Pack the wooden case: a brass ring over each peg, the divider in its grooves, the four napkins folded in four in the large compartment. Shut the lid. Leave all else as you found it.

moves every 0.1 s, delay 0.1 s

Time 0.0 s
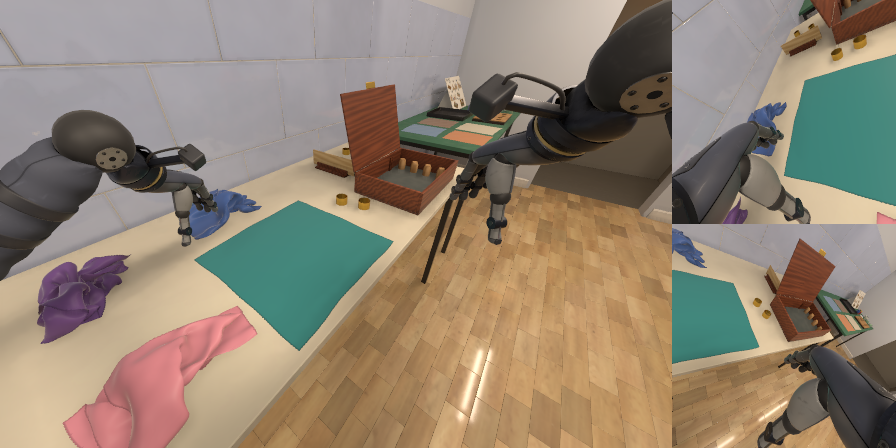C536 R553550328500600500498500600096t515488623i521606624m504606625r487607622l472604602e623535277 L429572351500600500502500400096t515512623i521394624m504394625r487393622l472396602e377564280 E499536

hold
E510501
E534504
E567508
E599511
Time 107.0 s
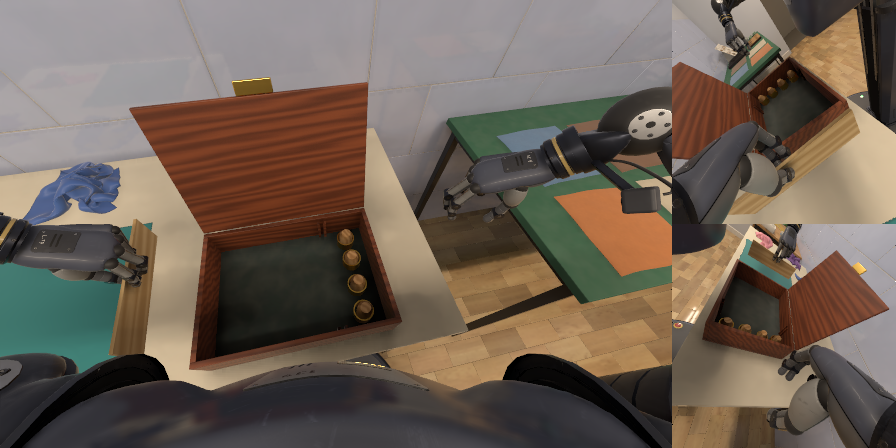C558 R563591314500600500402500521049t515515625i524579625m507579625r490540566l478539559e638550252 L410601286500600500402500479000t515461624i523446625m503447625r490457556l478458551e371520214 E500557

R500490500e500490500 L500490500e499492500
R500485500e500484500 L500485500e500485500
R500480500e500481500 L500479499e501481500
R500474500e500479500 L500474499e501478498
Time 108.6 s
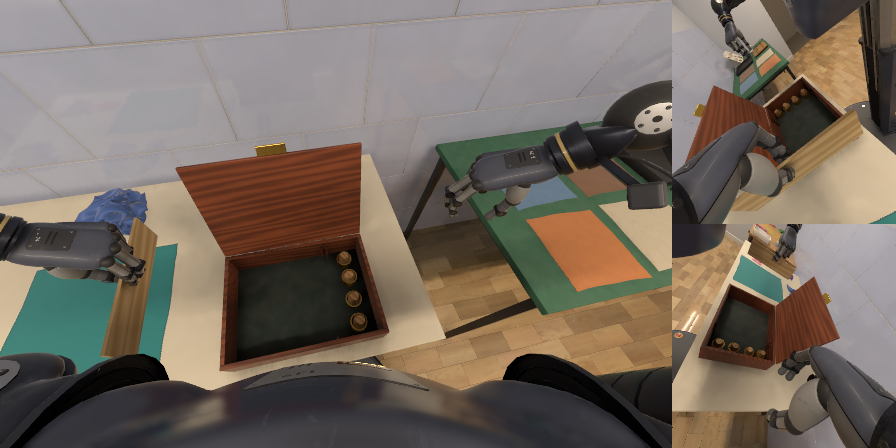C558 R563589315500600500402500521049t515515625i524579625m507579625r490540566l478539559e638550253 L409599286500600500402500479000t516461624i523446625m509447625r490457556l478458551e371520214 E500557

R501490500e500483499 L500489500e498484503
R500496500
hold
hold
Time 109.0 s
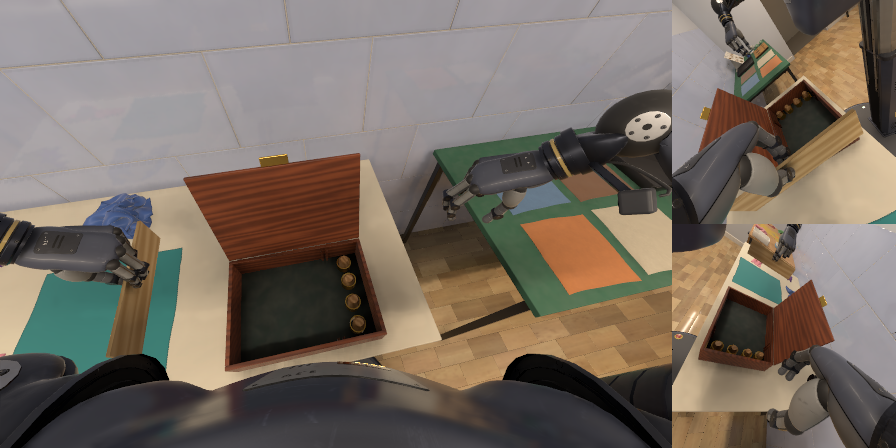C558 R563592315500600500402500521049t515515625i524579625m507579625r490540566l478539559e638551253 L409602286500600500402500479000t516461624i523446625m509447625r490457556l478458551e370521214 E500557

hold
hold
Li497514494 B498500500
B489500500
B475500499
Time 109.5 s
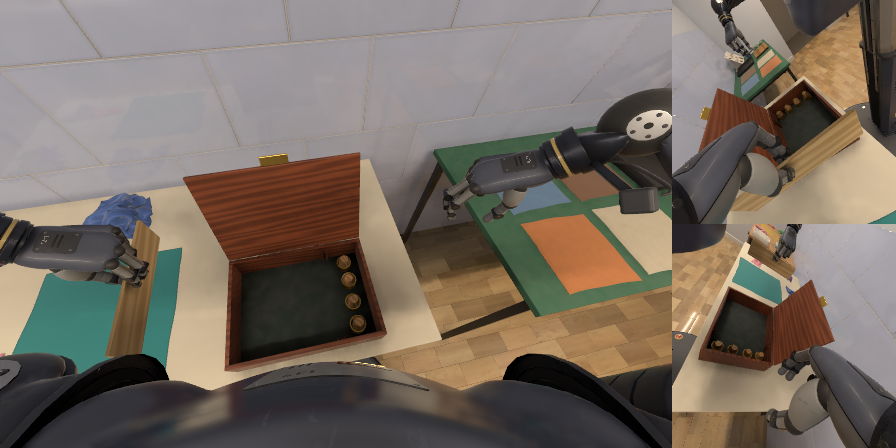C558 R563592314500600500402500521049t515515625i524579625m507579625r490540566l478539559e638550251 L409601285500600500402500479000t516461624i523446625m509447625r490457556l478458551e370520213 E500557

B463500499
B461500500
B470500500
B485500500
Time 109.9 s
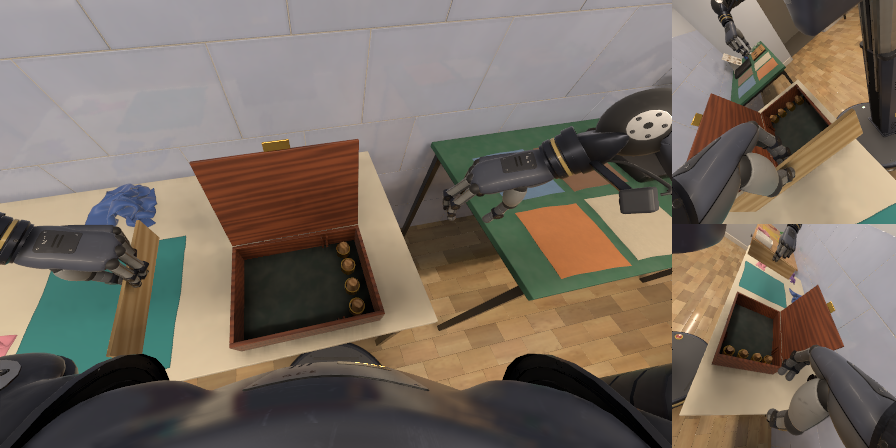C557 R563591315500600501402500521049t515515625i524579625m507579625r490540566l478539559e638551253 L409601286500600501402500479000t516461624i523446625m509447625r490457556l478458551e370521215 E500557

R500503509
hold
Lm496515492
hold
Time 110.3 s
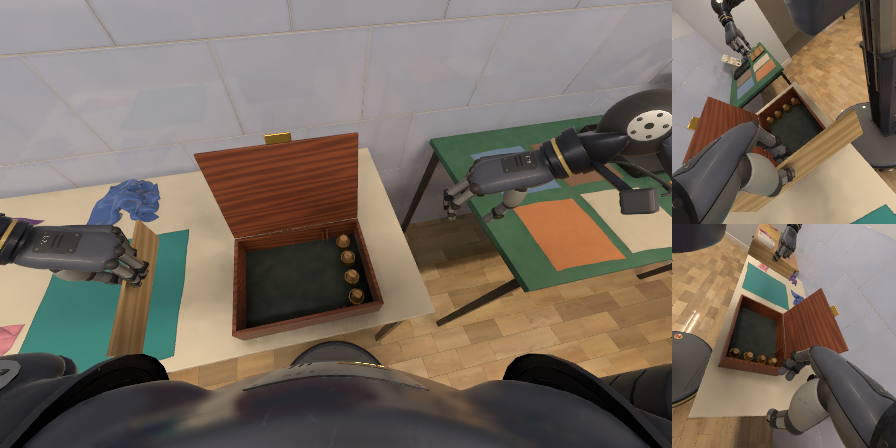C558 R563592314500600500402500521049t515515625i524579625m507579625r490540566l478539559e638550251 L409601285500600500402500479000t516461624i523446625m509447625r490457556l478458551e370520213 E500557

hold
L500499497
hold
hold
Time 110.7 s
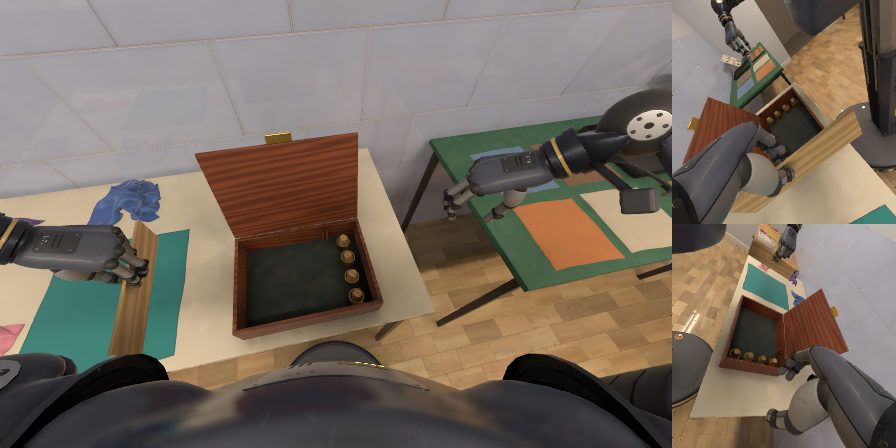C558 R563591315500600500402500521049t515515625i524579625m507579625r490540566l478539559e638551253 L409601286500600500402500479000t515461624i523446625m506447625r490457556l478458551e370520215 E500557

hold
L506501500
L514504502
L525508508
